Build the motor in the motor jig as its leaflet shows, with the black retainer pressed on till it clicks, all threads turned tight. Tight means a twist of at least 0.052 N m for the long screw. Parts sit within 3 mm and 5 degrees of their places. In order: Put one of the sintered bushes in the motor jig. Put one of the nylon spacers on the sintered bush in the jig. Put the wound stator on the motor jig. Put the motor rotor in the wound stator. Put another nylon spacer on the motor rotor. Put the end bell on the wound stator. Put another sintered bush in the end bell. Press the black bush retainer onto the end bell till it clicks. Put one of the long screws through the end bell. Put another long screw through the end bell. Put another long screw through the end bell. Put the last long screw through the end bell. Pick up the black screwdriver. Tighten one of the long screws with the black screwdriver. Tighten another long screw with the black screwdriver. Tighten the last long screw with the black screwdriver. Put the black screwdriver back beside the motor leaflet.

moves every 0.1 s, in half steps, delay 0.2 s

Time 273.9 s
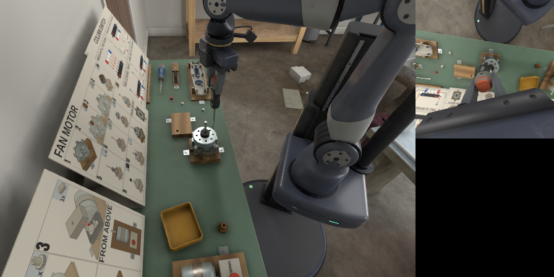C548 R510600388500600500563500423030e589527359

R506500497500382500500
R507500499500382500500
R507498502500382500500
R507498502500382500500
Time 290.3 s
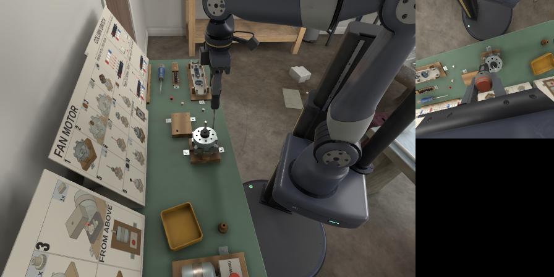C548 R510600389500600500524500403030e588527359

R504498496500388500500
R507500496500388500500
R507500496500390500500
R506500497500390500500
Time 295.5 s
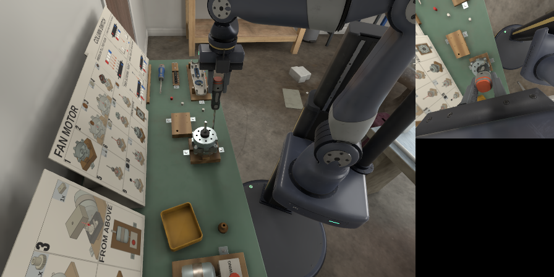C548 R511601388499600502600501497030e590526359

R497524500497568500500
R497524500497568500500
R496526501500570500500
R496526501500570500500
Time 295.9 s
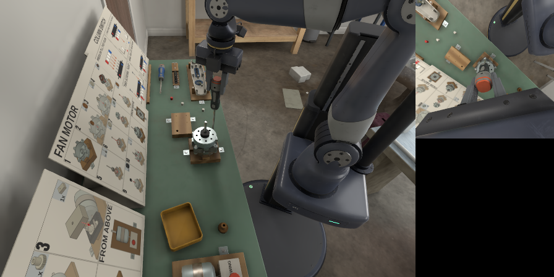C548 R511601388500600501585501448030e589527359

R496524501497570500500
R499524501497554500500
R500524500500526500500
hold
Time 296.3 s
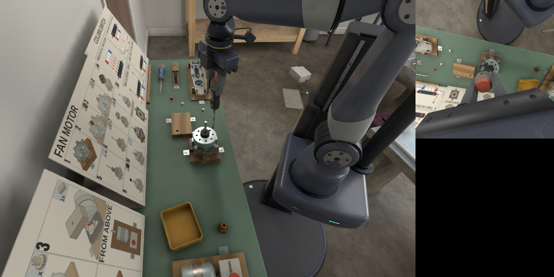C548 R510601388500600501554501416030e588527359

hold
hold
R500524500499514499500
R500524503499538499500
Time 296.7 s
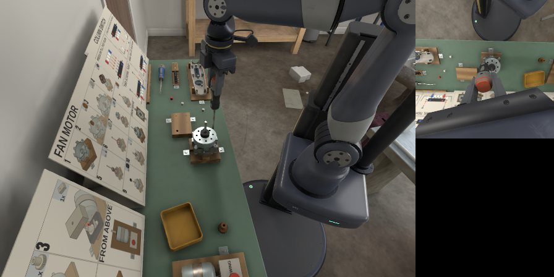C548 R510601389499600501544501410030e588527359

R500524503500542500500
R500524500500524500500
hold
hold
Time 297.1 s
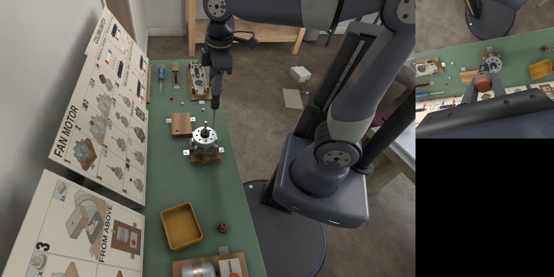C548 R510601389499600501523501403030e588527359

R500524500499506499500
R500524500499526499500
R501526501500546500500
R501526501500534500500
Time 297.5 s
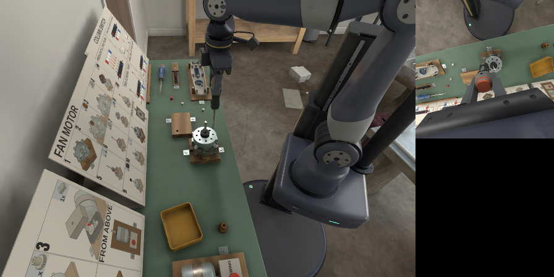C548 R510601389500600500519500402030e588527359

hold
hold
hold
R500510497
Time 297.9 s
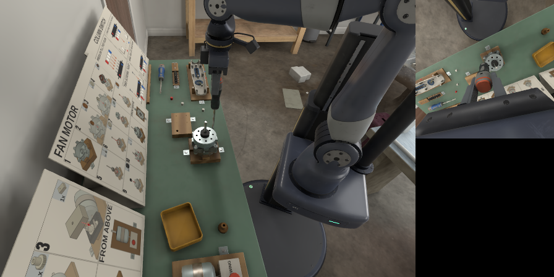C548 R510601390499600500500500400030e588527359

R500496497
R501494499
hold
hold
hold
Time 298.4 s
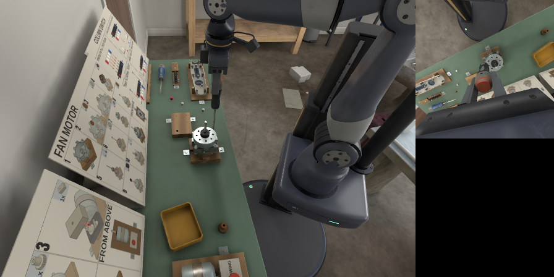C548 R510600389500600500500500400030e588527359

R497500497500468500500
R499502496500434500500
R500502494500416500500
R502500493500406500500
R503500492500404500500
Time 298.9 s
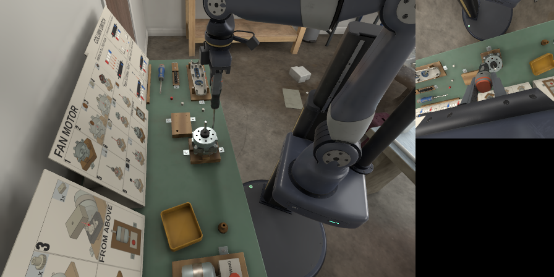C548 R510600389500600500524500403030e588527359

R504500493500404500500
R504500496500404500500
R506500497500406500500
R506502497500412500500
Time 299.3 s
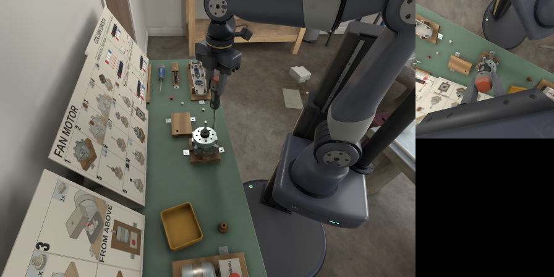C548 R510600388499600500587501451030e589527359

R506502497500424500500
R503502497499454499500
R501500499
hold
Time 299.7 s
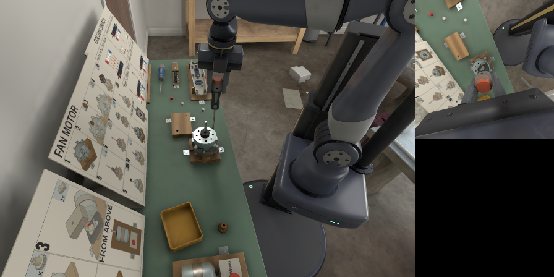C548 R511601387499600500600501510030e590526359

hold
R499502499500514500500
R497508500500540500500
R497514500500558500500
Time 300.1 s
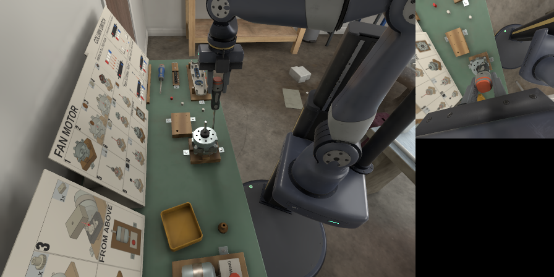C548 R511601387500600500599500512030e590526359

R497518500500564500500
R496522501499564499500
R497524503499566499500
R497524503499566499500
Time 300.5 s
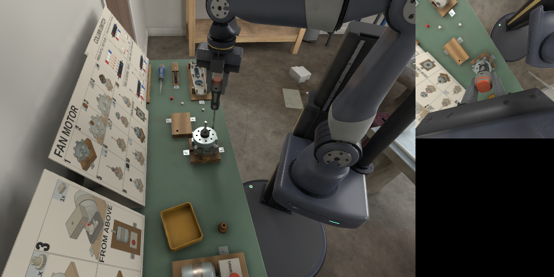C548 R511601387499600501597501475030e590526359

R499526501499564499500
R499526501499564499500
R499524501499564499500
R500524503499566499500
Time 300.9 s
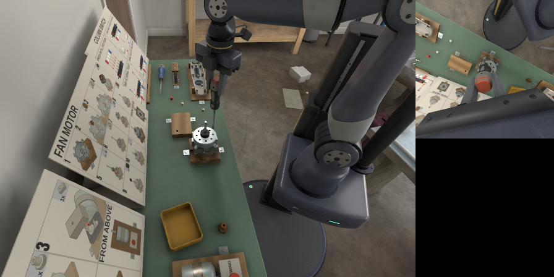C548 R510601388499600500570501429030e589527359

R500526503499566499500
R500526503499550499500
R500526500499526499500
hold
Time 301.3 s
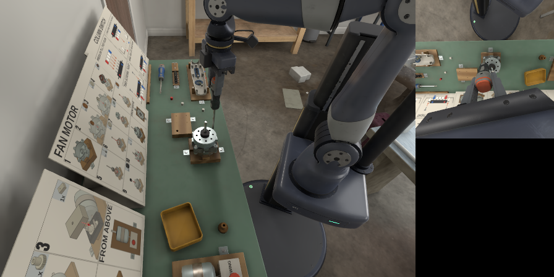C548 R510601389499600500535501406030e588527359

hold
R501508499
R501492499499496499500
R500484497499468499500
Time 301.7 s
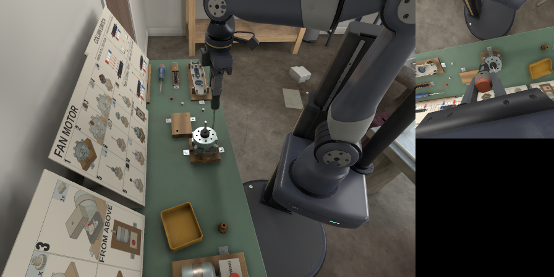C548 R510601389499600500524500403030e588527359

R502482496500436500500
R503484494500410500500
R503484494500392500500
R503482494500386500500
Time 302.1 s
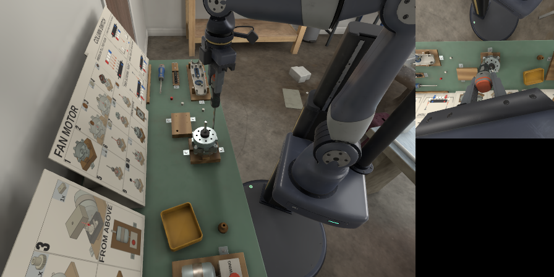C548 R510598388500600500555500417030e589527359

R502482496500386500500
R497484497500388500500
R494486497500386500500
R489488497500386500500
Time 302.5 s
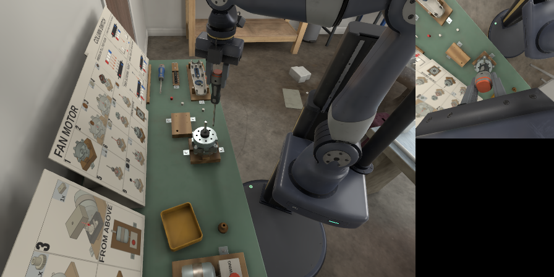C548 R510594387500600500599500488030e590526359

R485492498500384500500
R477498499500384500500
R475498499500384500500
R473500500500386500500
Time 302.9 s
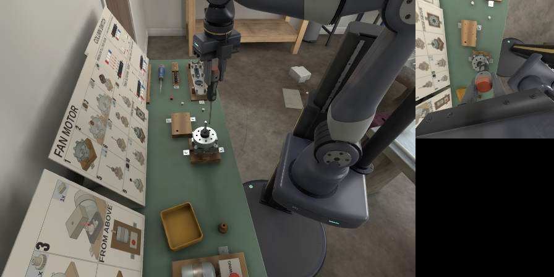C548 R508592387500600500572500569030e587527359

R473500500500384500500
R473500500500384500500
R474498502500386500500
R476502503500384500500
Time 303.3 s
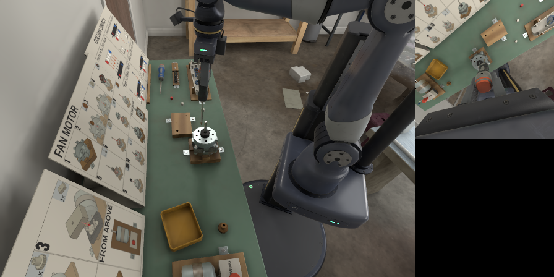C548 R501592387500600500493500600030e581528361

R479504503500384500500
R483506502501384501500
R490510501500386503500
R494510500500384500500
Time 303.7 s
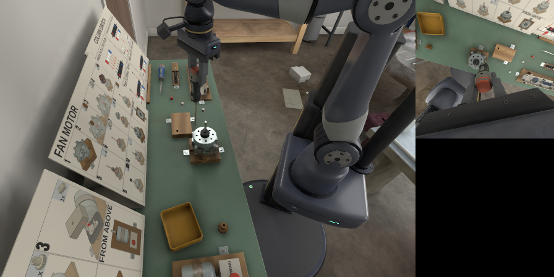C548 R497593388500600500425500566030e578529362

R496510501500386500500
R494510500500386500500
R496510498500390500500
R497506497500402500500
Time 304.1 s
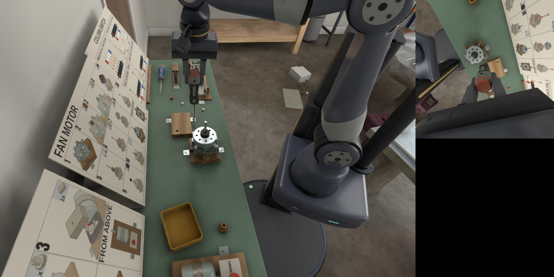C548 R495595388500600500401500485030e576529363

R497504497500420500500
R497502497500454500500
hold
R501500499500498500500
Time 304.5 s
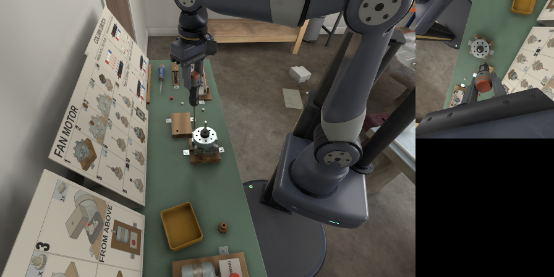C548 R494597388500600500437500422030e575529363

R503502500
hold
hold
hold
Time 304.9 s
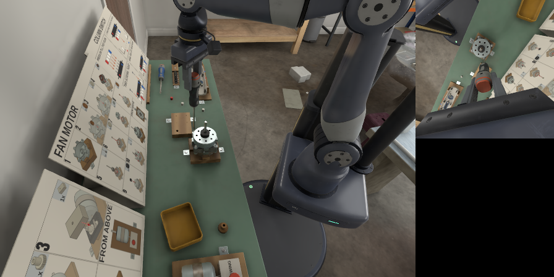C548 R494597388500600500443500418030e575529363

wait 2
R499500499
R497502500
hold
R500504500
R501506499
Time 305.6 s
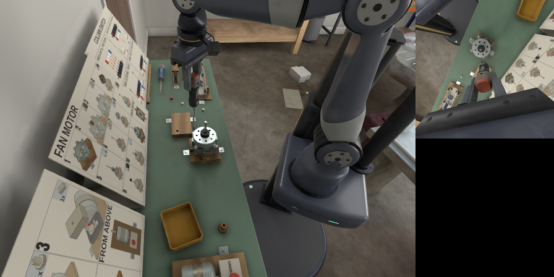C548 R493598388500600500443500418030e574529363

R501508499
R500510500
R500508500
R501504499
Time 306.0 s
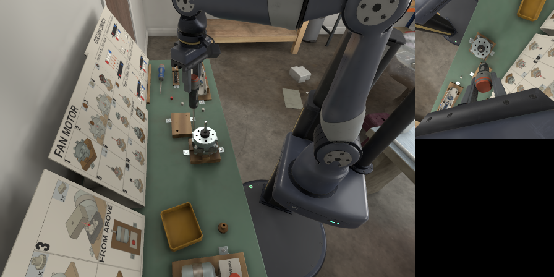C548 R493599388500600500443500418030e574529363

hold
R500498500
hold
hold
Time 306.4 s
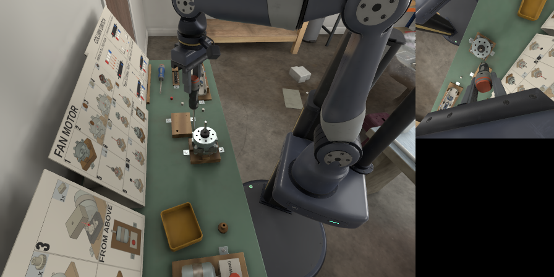C548 R493600388500600500443500418030e574530363

R501500499
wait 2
R503502500501540501500
R504504502501580501500
R506504503500602500500
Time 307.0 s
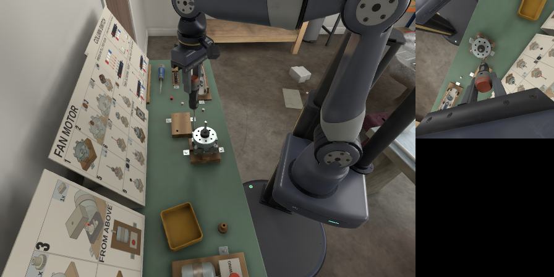C548 R493600388500600500443500418030e574529363

R507506502500612500500
R507506499500616500500
R507506499500618500500
R506506497500618500500
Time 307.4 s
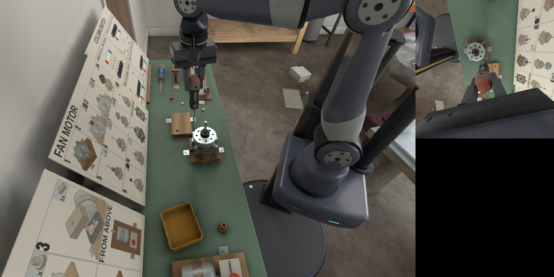C548 R495600389500600500403500476030e575529363

R506506495500620500500
R504506493500618500500
R504506493499618501500
R502506493499618501500
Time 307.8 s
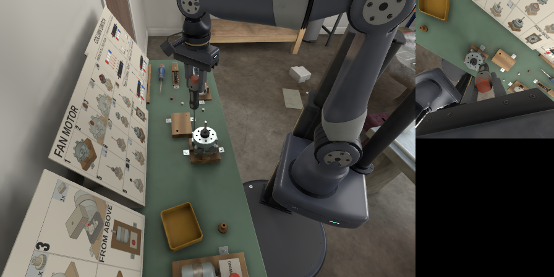C548 R496600388500600501428500570030e577529362

R500506492500620500500
R497506491500618500500
R497506491500618500500
R496506493499618501500
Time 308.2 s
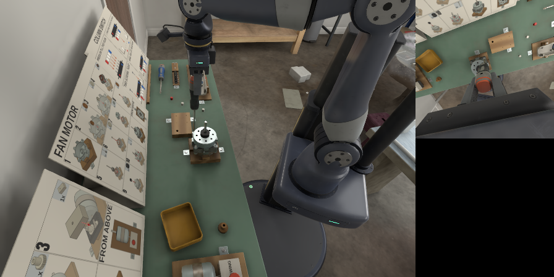C548 R497600386500600501510499600030e577529362

R495506494499618501500
R493506496499618501500
R492506497500618500500
R490506498500618500500
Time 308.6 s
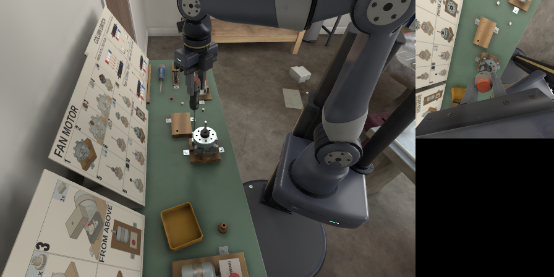C548 R496600385500600500584500555030e577529362

R492506500500618500500
R493506501500618503500
R494506503501618501500
R494506505501618501500
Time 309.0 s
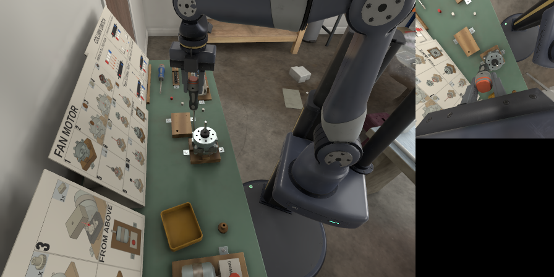C548 R494600385500600500595500469030e575529362

R496504507500618500500
R497504506500608500500
R498502504501586501500
R500500500501516501500
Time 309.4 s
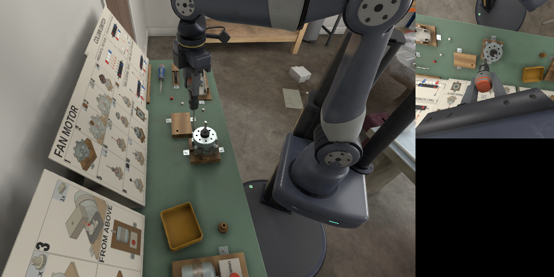C548 R493600386500600500537500407030e574530363

R502498496499442501500
R502498493499402501500
R503498492500388500500
R504498493500384500500
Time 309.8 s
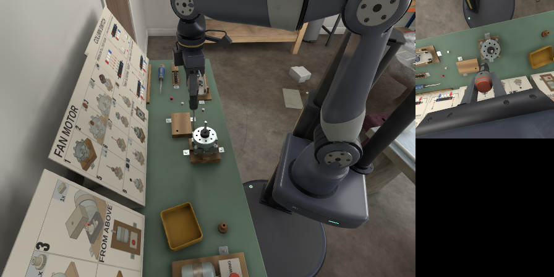C548 R493600386500600500542500409030e574529363

R507498496499384501500
R507498496499384501500
R506498497500382500500
R507500499500384500500
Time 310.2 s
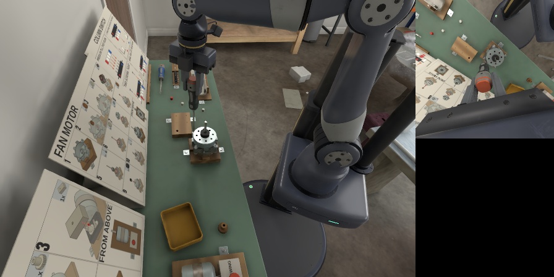C548 R494600385500600500593500464030e575529362

R507500502500384500500
R507500502500384500500
R506498503500384500500
R505498506499384501500
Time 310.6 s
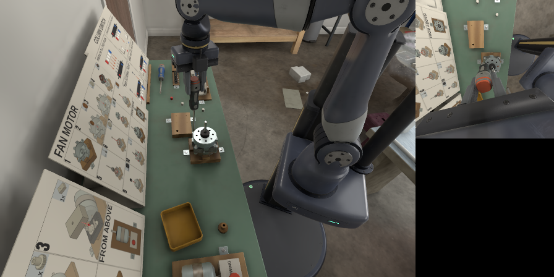C548 R496600385500600500580500560030e577529362

R504500507499384501500
R501500507500382500500
R500500506500382500500
R497498506500382500500
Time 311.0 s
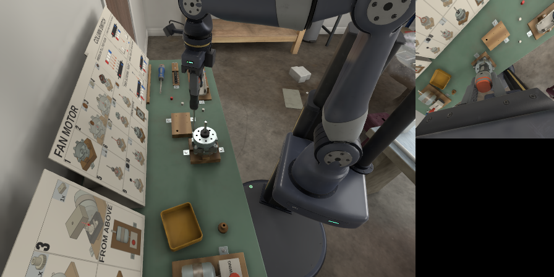C548 R497600387500600500504500600030e577529362

R497498506500382500500
R496500504500384500500
R494500503501384501500
R494500503501384501500
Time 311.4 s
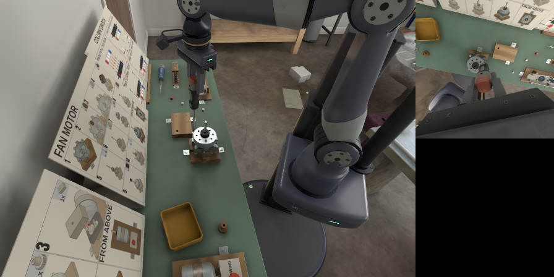C548 R496600388500600500431500573030e576529363

R493498501500382500500
R493498498499382501500
R494498497500384503500
R494500497501392501500
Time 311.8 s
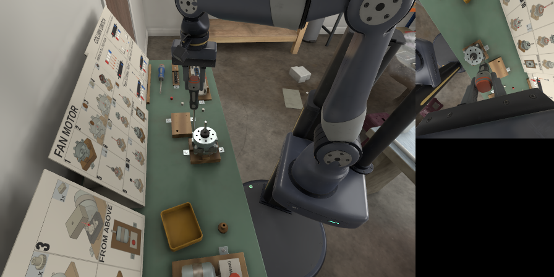C548 R495600389500600500400500493030e575529363

R496502496500414500500
R499504499500484500500
R504504502500558503500
R506506503500598503500
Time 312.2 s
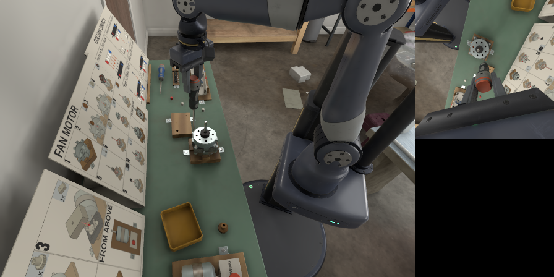C548 R494600388500600500435500424030e574529363

R506506500499614501500
R506506500500620500500
R506506497500620500500
R507506496499622501500
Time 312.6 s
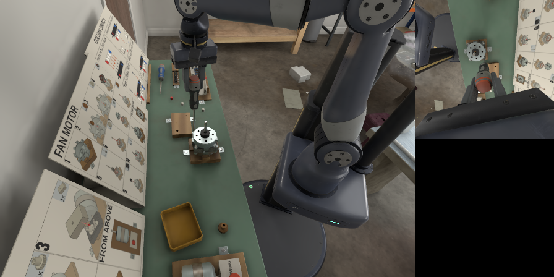C548 R495600389500600500401500486030e575529363

R506506495499622501500
R504506493499620501500
R503506492500618500500
R503506492500622500500
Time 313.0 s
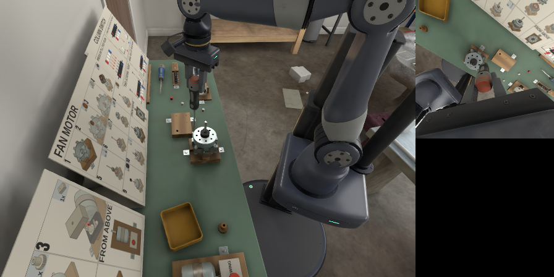C548 R496600388500600500421500561030e577529363

R500506492499620501500
R499506493499618501500
R497506491499620501500
R496506493499620501500
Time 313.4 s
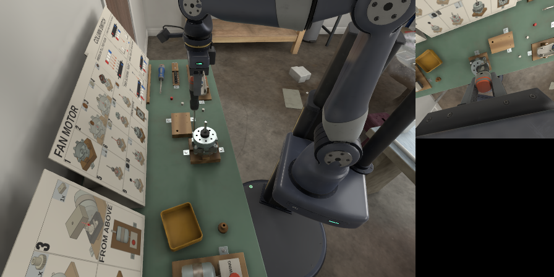C548 R497600387500600501498499600030e577529362

R495506494499620501500
R493506496499622501500
R493506496499618501500
R493506498499620501500
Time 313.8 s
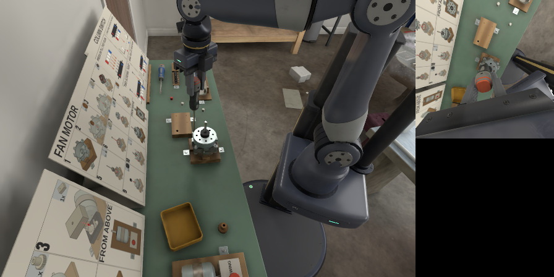C548 R496600385500600501583499555030e576529362

R492506500497620503500
R493506501497620503500
R491506503500618503500
R493506504500618503500
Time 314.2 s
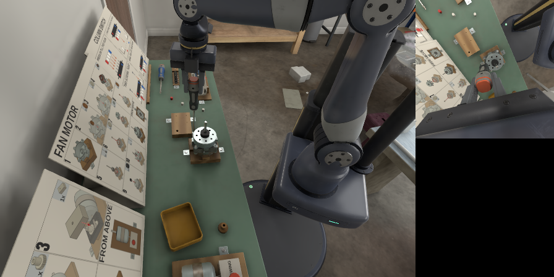C548 R494600385500600500595500469030e575529362

R494504505500618503500
R497504506500612503500
R498504504500596503500
R500504503500556503500
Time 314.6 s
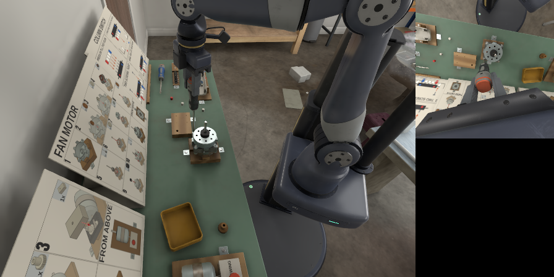C548 R493600386500600500537500407030e574529363

R499504501500520500500
hold
hold
R500500497500462503500
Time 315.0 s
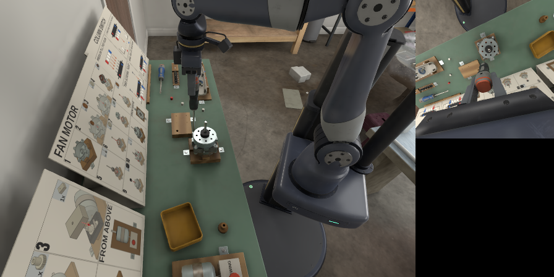C548 R493600387500600500504500400030e574529363

R502498496500420503500
R502498493501398501500
R504498493500388500500
R506498495500384500500
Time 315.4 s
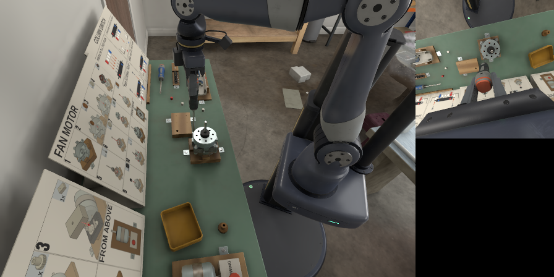C548 R493600386500600500532500405030e574529363

R506498495500384500500
R507498496500384500500
R507500499500382500500
R507500499500382500500
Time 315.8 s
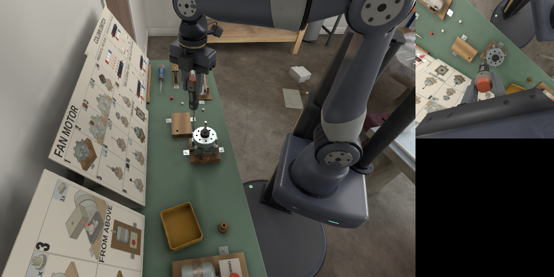C548 R494600385500600500593500463030e575529362

R507500502500380500500
R506500503500382500500
R506500503500382500500
R504498504499384501500
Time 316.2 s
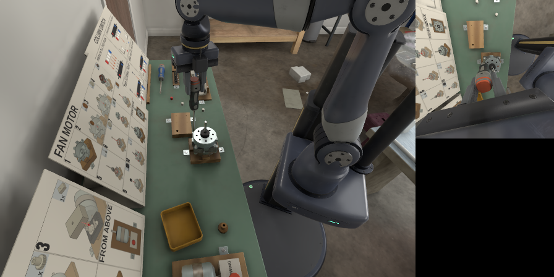C548 R496600385500600500587500550030e577529362

R503498506499382501500
R501500507500382500500
R500500506501382501500
R498498507500384503500
